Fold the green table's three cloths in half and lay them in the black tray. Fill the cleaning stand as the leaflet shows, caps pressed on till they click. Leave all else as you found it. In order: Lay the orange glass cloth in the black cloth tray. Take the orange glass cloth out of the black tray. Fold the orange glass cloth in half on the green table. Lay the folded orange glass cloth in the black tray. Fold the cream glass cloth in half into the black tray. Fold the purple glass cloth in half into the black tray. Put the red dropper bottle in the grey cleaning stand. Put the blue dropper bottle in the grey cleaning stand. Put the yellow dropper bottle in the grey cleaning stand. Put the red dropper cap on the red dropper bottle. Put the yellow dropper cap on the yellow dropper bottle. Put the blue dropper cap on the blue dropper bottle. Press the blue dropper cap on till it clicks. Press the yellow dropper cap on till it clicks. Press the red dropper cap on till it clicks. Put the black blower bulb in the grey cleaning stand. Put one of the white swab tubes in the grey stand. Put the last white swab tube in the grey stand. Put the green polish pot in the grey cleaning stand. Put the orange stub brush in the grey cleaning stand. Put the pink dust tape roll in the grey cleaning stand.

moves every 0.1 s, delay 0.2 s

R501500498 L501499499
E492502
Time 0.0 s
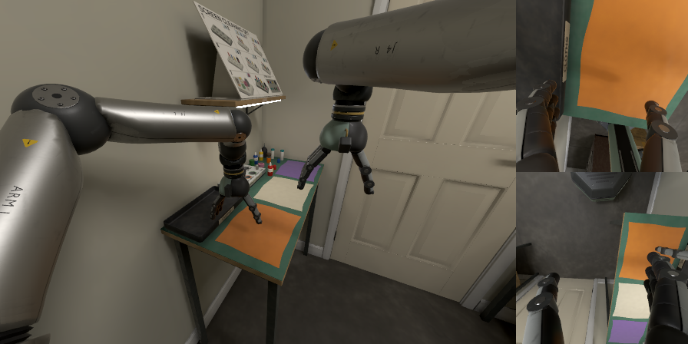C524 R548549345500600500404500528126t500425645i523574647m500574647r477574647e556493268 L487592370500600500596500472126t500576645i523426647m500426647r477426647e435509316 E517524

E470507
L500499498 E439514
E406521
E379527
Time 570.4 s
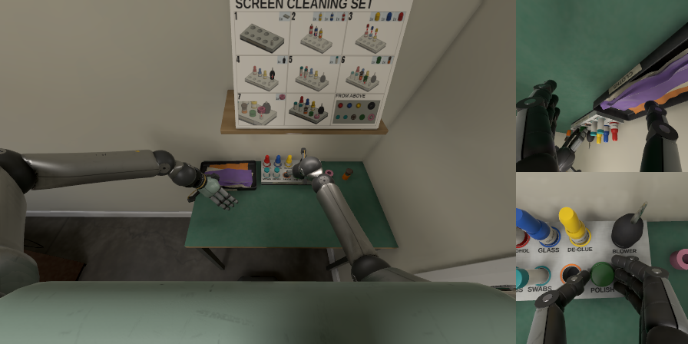C554 R553679379503586550600494504038t500472646i523524646m500528647r477525646e578631262 L467671348539589524447500585126t500575645i523426647m500426647r477426647e385566295 E500554

R500498498t500499500i500503500m500501500r500501500
R500494496t500499500r500501500
R500489494
R501484492
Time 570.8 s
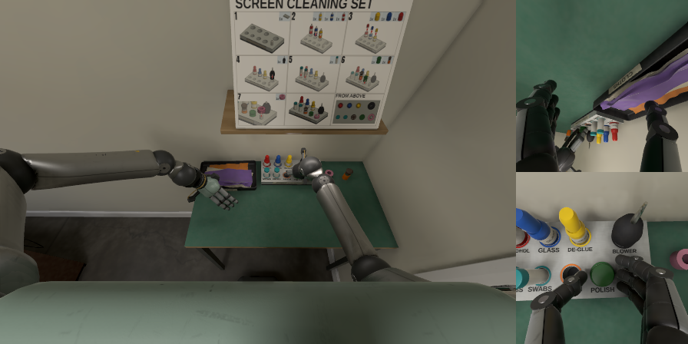C554 R553679379503586550600495504043t500469645i523529646m500529646r477529646e578631262 L467671348539589524447500585126t500575645i523426647m500426647r477426647e385566295 E500554

R501481491
R501484492
R503489493500501500500
R511492493500503500500
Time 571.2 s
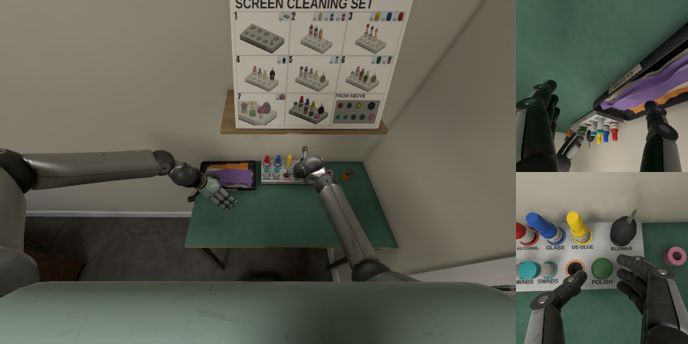C554 R553673376503586550600495504044t500468645i523530646m500530646r477530646e578631260 L467671348539589524447500585126t500575645i523426647m500426647r477426647e385566295 E500554

R521494493499505501500
R531495493499508501500
R538496493499511502500
R542496496498513502500
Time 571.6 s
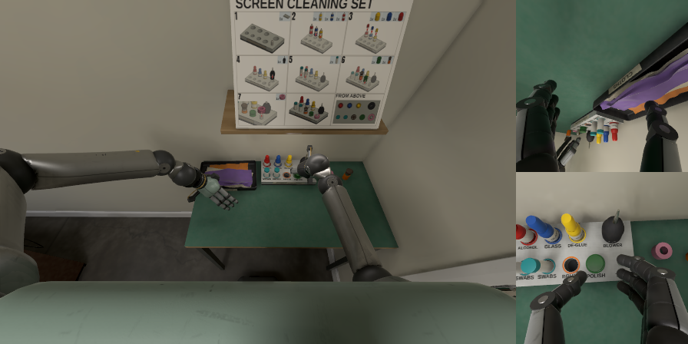C554 R558669373504587550600495500044t500468645i523530646m500530646r477530646e578632257 L467671348539589524447500585126t500575645i523426647m500426647r477426647e385566295 E500554

R543498498497515502500
R543500500497516502500
R543500502497516502500
R543499503497515502500
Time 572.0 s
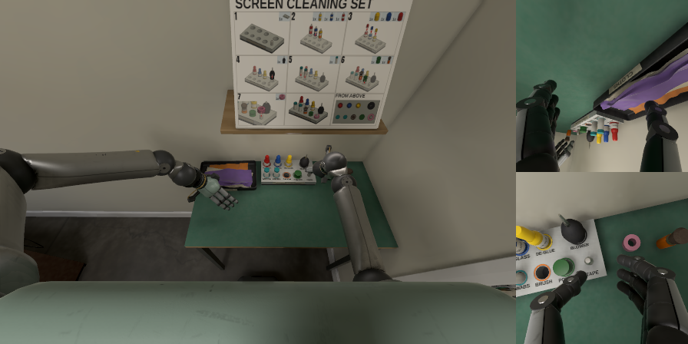C554 R576668371511588546598498481044t500468645i523530646m500530646r477530646e578633256 L467671348539589524447500585126t500575645i523426647m500426647r477426647e385566295 E500554

R543499504497514502500
R543499506497513502500
R541499507497512502500
R532499506497509501500
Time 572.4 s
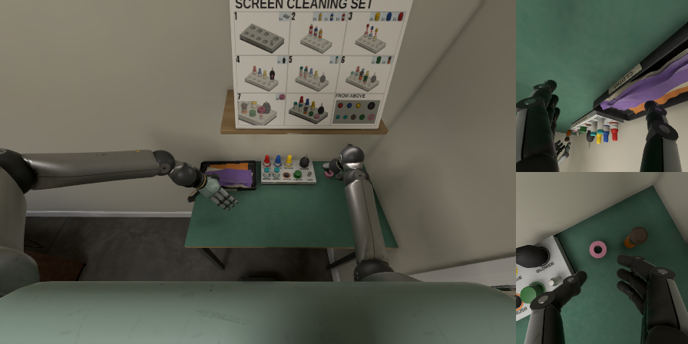C554 R595669373517591538591500459044t500468645i523530646m500530646r477530646e579631261 L467671348539589524447500585126t500575645i523426647m500426647r477426647e385566295 E500554

R522499504498506500500
R513501503499504500500
R508503504499502500500
R507506505499502501500
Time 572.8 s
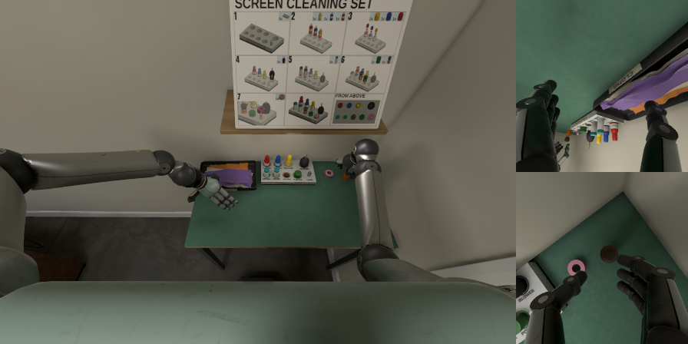C554 R609669376519593531585500447044t500468645i523530646m500530646r477530646e582627268 L467671348539589524447500585126t500575645i523426647m500426647r477426647e385566295 E500554

R508508506499502501500e506493511
R507506505
R505504503499501500500
R502501501
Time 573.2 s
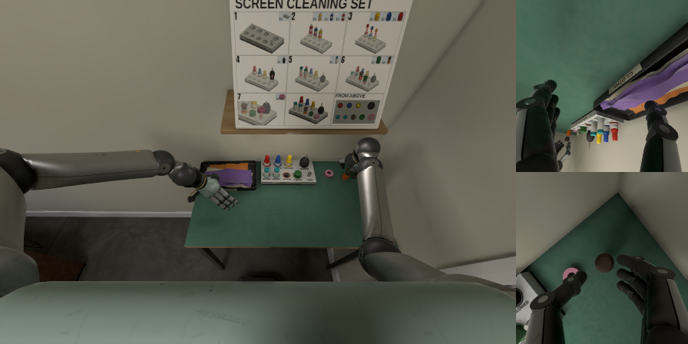C554 R613672378519594529583500444044t500468645i523530646m500530646r477530646e584625272 L467671348539589524447500585126t500575645i523426647m500426647r477426647e385566295 E500554

hold
hold
R501502499
R502504500
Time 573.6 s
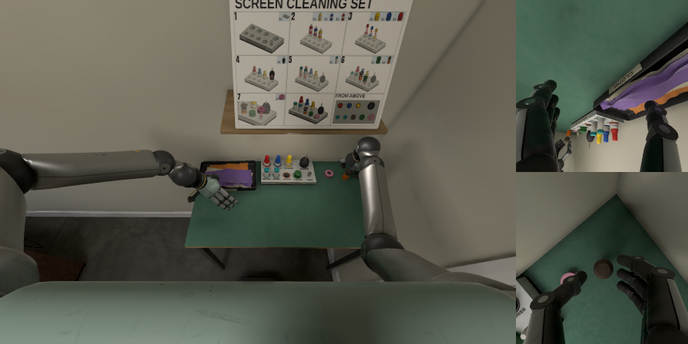C554 R614673379520594528582500443044t500468645i523530646m500530646r477530646e585624274 L467671348539589524447500585126t500575645i523426647m500426647r477426647e385566295 E500554

R503506500
R503507501
R502508501
R502507501
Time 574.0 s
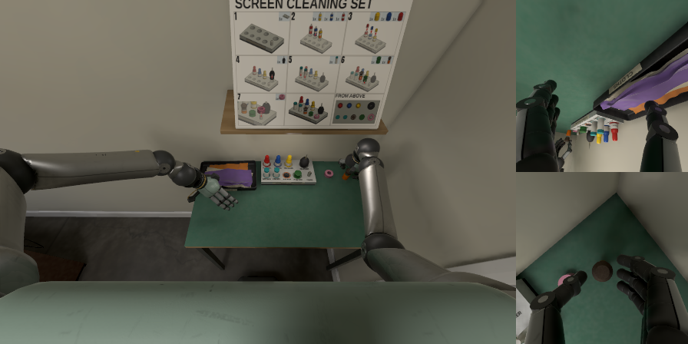C554 R615676380520594528582500443044t500468645i523530646m500530646r477530646e585624274 L467671348539589524447500585126t500575645i523426647m500426647r477426647e385566295 E500554

R502505501
R501504501
hold
hold
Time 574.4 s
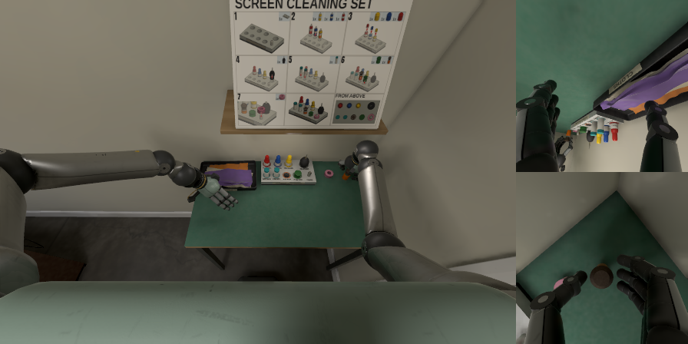C554 R616679381520594528582500443044t500468645i523530646m500530646r477530646e585623275 L467671348539589524447500585126t500575645i523426647m500426647r477426647e385566295 E500554

hold
R499499499t500503500i500497500m500497500r500497500
R498499499t500505500i500496500m500495500r500496500
Ri500496500r500496500
Rt500505500i500496500m500495500r500496500
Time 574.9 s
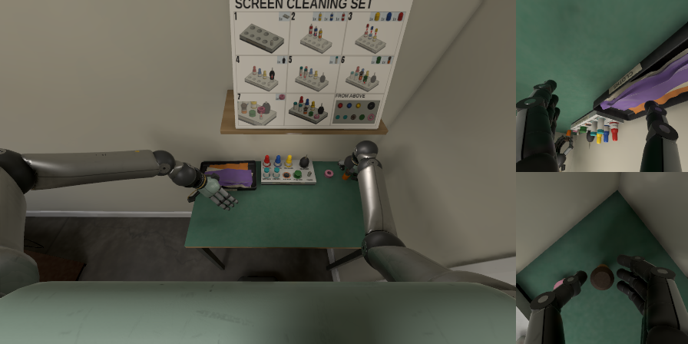C554 R615679381520594528582500443043t500468645i523530646m500530646r477530646e585623276 L467671348539589524447500585126t500575645i523426647m500426647r477426647e385566295 E500554

Rt500505500i500496500m500496500r500496500
Ri500496500m500496500r500496500
Rt500500501i500501500m500501500r500501500
Rt500505499i500498500m500498500r500498500
